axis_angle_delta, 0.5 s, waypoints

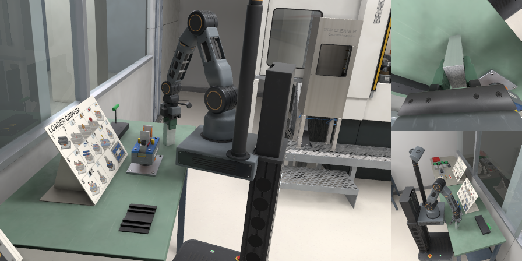R 331 -105 956, 0 0 -100, -87 50 0, 28. Base. Camera -263 1348 1516, 28 -89 -34, -94 -32 6

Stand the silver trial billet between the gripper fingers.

position: 0.0 2.1 12.4; rotation: -0.02 0.01 1.00 14.0; gripper: 1.5
base: 0.0 0.0 0.0
